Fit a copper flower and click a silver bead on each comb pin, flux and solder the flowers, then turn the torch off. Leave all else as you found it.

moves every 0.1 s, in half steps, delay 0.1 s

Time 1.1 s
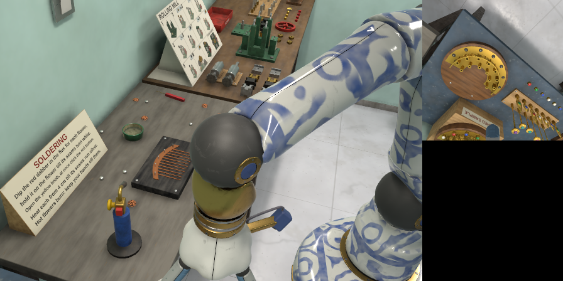C537 R506629331499600500489499401142t500418647i571541647m429541647e573552375

hold
B501498499
B504491498
B508483495
B513474493
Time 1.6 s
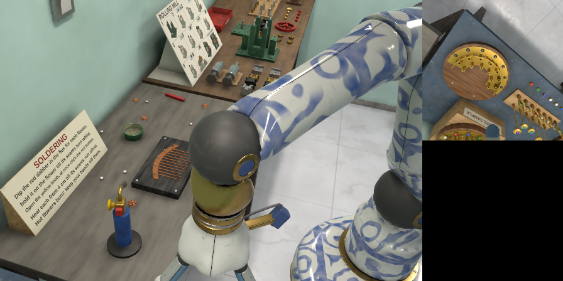C537 R504629335499600500488500401142t500418647i571541647m429541647e572552379

B516466490
B520458488
B522452486
B525446485
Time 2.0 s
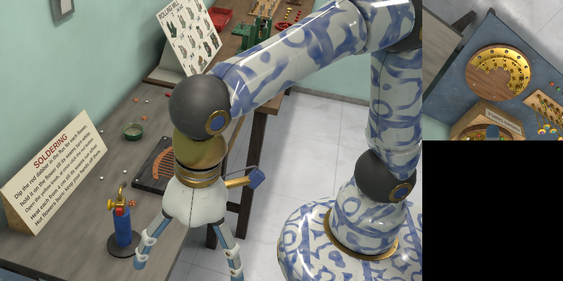C537 R496629357499600500485500401142t500418647i571541647m429541647e566552398

B527442484
B528439483
B529436482
B529436482
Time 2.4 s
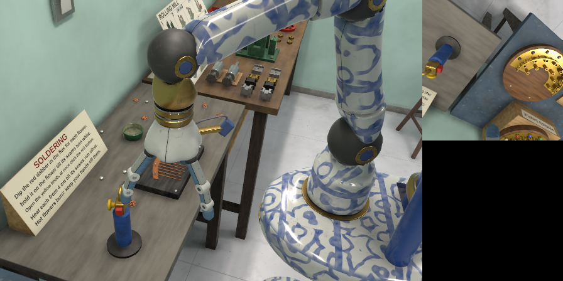C537 R488629385499600500480500402142t500418647i571541647m429541647e560552419

B529436482
B528439483
B527442483
B525447485
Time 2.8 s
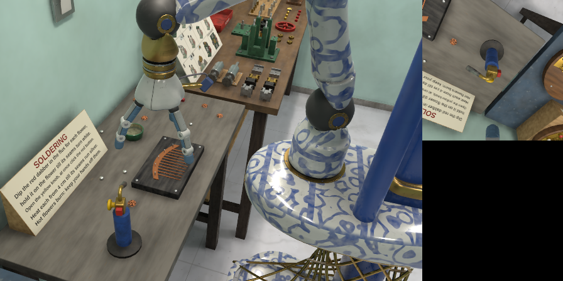C537 R479629420499600500475499403142t500418647i571541647m429541647e553552450

B523452486
B519458488
B516465490
B513473493
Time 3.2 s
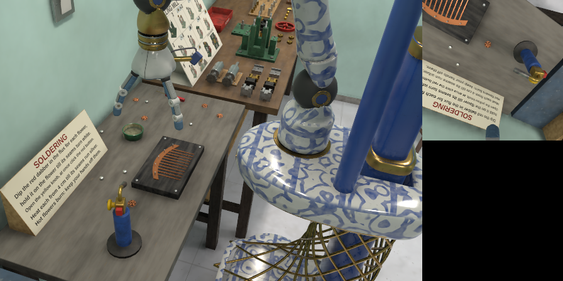C537 R473629449499600499471499404142t500418647i571541647m429541647e548552479

B509482495
B504491497
hold
hold
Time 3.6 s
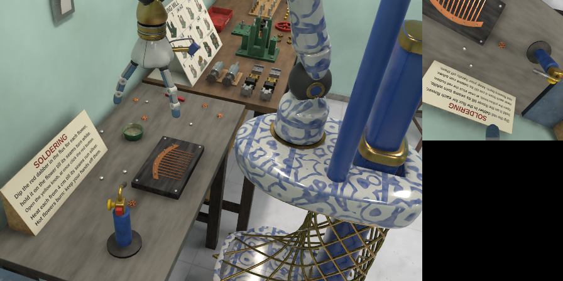C537 R472629455499600500470499405142t500418647i571541647m429541647e547552485

hold
hold
hold
hold
